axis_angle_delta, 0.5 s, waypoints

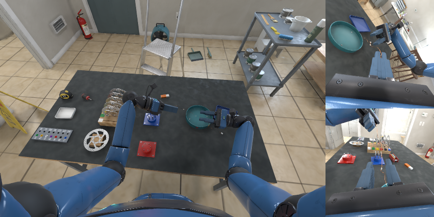R 543 -196 955, 21 98 -7, 94 -18 31, 30. L 529 -43 1024, 0 -94 -34, -74 -23 63, 2. Base. Camera 104 3 1611, 59 2 -81, 4 -100 0

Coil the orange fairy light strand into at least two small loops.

right position: 0.1 0.2 0.0; rotation: 0.44 -0.89 0.15 0.4
left position: 0.0 0.0 0.0; gripper: 0.0
base: 0.0 0.0 0.0
